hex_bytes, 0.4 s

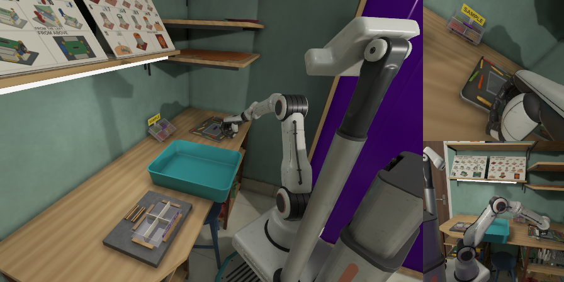R 129 644 1205, -14 99 9, -77 -16 62, 0, tips 24 57 154, 26 76 157, 10 63 93, -14 60 83, -31 58 75. Base. Camera 652, 2 49 87, 100 -4 0

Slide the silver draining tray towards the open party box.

A9D6B97D37F97BE94CFFF80B81B7F380C7E67F48018097E47FD80C7E48058047EE800800800
